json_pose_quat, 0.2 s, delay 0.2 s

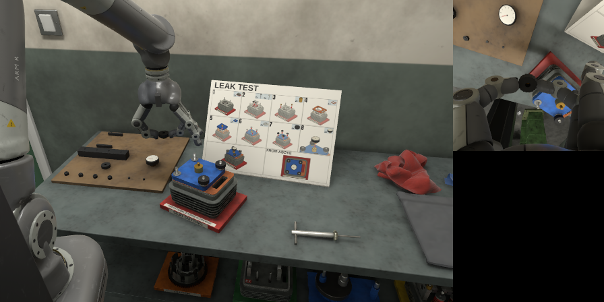R 510 -224 177, 1 0 -100, -4 -100 0, 24, tips 0 -26 158, 30 102 174, 0 21 160, -30 95 176. Base. Camera -328 -270 622, 85 -14 -52, -16 -99 0
{"arm": {"position": [0.510, -0.224, 0.177], "rotation": [0.002, -1.000, 0.018, -0.004], "gripper": 0.024, "thumb": [0.000, -0.026, 0.158], "index": [0.030, 0.102, 0.174], "middle": [0.000, 0.021, 0.160], "ring": [-0.030, 0.095, 0.176]}, "base": [0.000, 0.000, 0.000]}

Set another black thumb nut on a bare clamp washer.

{"arm": {"position": [0.472, -0.299, 0.187], "rotation": [0.002, -0.998, -0.055, -0.002], "gripper": 0.010, "thumb": [0.000, -0.022, 0.156], "index": [0.030, 0.108, 0.170], "middle": [0.000, 0.014, 0.157], "ring": [-0.030, 0.094, 0.176]}}
